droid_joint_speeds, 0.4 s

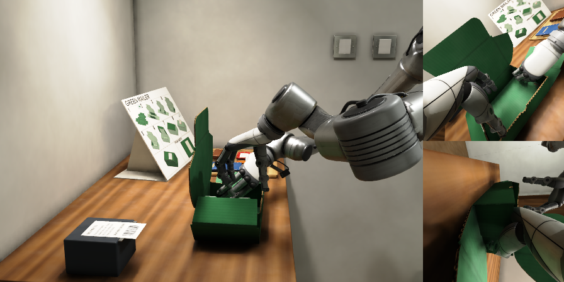R joints 25 38 -50 105 34 -28 -47, 650 -92 26, 75 10 -66, -5 99 10, 0, tips 17 41 133, 25 54 134, 5 55 136, -12 56 131. L joints 56 46 -75 121 26 -68 74, 596 50 127, 6 -7 -100, -93 36 -8, 77, tips 9 8 134, 25 -84 136, 6 -87 136, -12 -87 131. Torso joints 779. Base. Camera 538 1118 463, 12 -97 -22, -99 -13 -1

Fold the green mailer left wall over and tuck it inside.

[0.00, 0.00, 0.00, 0.00, 0.00, 0.00, 0.00, 1.00, 0.000, 0.000, 0.000, 0.000, 0.000, 0.000, 0.000, 0.000, 0.000, 0.000, 0.000, 0.000, 0.18, 0.54, -0.24, -0.15, 0.68, 1.44, -1.23, 0.42, -0.001, -0.033, 0.004, -0.001, 0.019, -0.004, 0.000, 0.012, -0.004, 0.000, 0.011, 0.000, -0.001, 0.000, 0.000, 0.000]
